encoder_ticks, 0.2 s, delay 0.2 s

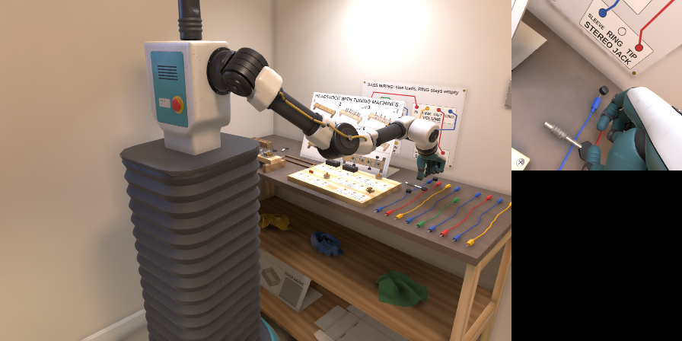R joints 39 33 54 33 -60 -13, 583 -529 37, 0 0 -100, 99 -12 0, 10, tips 17 29 106, 18 65 108, 6 44 74, -10 40 66, -22 39 60. Torso joints 394. Base. Camera -698 -803 510, 72 60 -35, 63 -78 -2
2494,2418,2661,2422,1363,1898,10,17,29,106,18,65,108,6,44,74,-10,40,66,-22,39,60,394,0,0,2048

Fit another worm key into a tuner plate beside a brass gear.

2493,2401,2604,2426,1423,1871,10,17,29,106,17,65,108,6,44,74,-10,40,66,-21,39,60,394,0,0,2048
